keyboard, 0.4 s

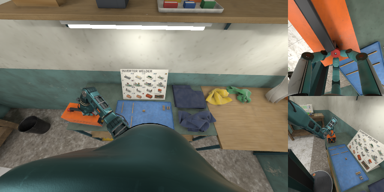R -382 697 288, 0 100 -1, 89 0 45, 19, tips 0 -24 152, 18 10 151, -7 4 149. Base. Camera 844, 0 84 54, 100 0 0

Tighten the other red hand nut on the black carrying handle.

> d3 f1 w4 q21 z3 thumb 0 -6 1 index 6 3 2 middle -1 0 -1
